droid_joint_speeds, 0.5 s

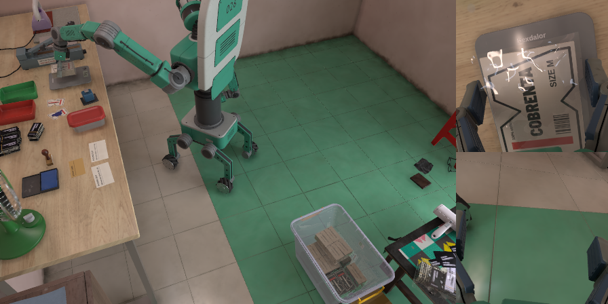R joints 19 27 27 30 106 -87 5, 249 -398 166, 76 59 -27, 61 -79 -1, 116. L joints 139 17 8 68 142 59 58, 659 455 834, 24 28 -93, 76 -66 0, 100. Torso joints 21. Base. Camera -929 1458 1960, 32 -59 -74, -88 -48 0

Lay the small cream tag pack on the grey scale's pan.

[0.00, 0.00, 0.00, 0.01, 0.00, 0.00, 0.00, 0.00, -0.10, 0.05, 0.04, 0.04, -0.08, -0.10, 0.07, 0.17, 0.000, 0.000, 0.000, 0.000]
